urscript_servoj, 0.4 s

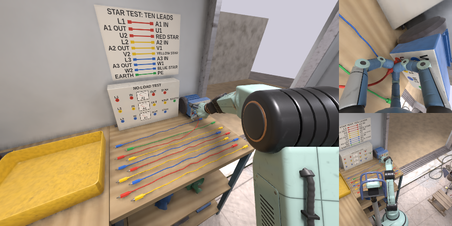R joints 32 12 94 64 32 -16, 622 -241 918, 76 0 -65, 33 -87 38, 4, tips 0 -13 133, 2 2 127, -12 8 133. Torso joints 40. Base. Head -24 30. Camera 100 173 1307, 79 -35 -51, -41 -91 0
servoj([0.5582, 0.2055, 1.6321, 1.1147, 0.5587, -0.2723])
rq_move(248)
set_thumb([0.000, -0.013, 0.133])
set_index([0.002, 0.002, 0.127])
set_middle([-0.012, 0.008, 0.133])
set_torso([0.040])
set_base([0.000, 0.000, 0.0000])
set_head([-0.4203, 0.5321])

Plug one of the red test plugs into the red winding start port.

servoj([0.5678, 0.1904, 1.6613, 1.1262, 0.5650, -0.2904])
rq_move(221)
set_thumb([0.000, -0.018, 0.132])
set_index([0.013, 0.007, 0.130])
set_middle([-0.015, 0.009, 0.132])
set_base([0.000, 0.000, -0.0001])
set_head([-0.4187, 0.5325])
